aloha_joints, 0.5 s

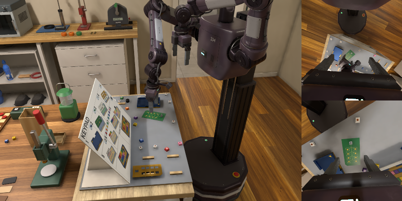R joints 120 2 -131 99 -47 24 -134, 447 -1 75, 0 0 -100, 65 76 0, 76. L joints 162 19 -112 121 -51 59 -160, 307 17 335, 0 0 -100, 0 100 0, 110. Torso joints 685. Base. Camera 828 955 800, -30 -78 -56, -93 37 -3
[2.826, 0.327, -1.955, 2.118, -0.894, 1.025, -2.785, 1.00, 2.094, 0.035, -2.284, 1.730, -0.817, 0.418, -2.341, 0.69, 0.685, 0.000, 0.000, 0.000]

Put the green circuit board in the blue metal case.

[2.825, 0.326, -1.955, 2.118, -0.894, 1.024, -2.786, 1.00, 2.012, 0.021, -2.311, 1.701, -0.797, 0.346, -2.353, 0.69, 0.685, 0.000, 0.000, 0.000]
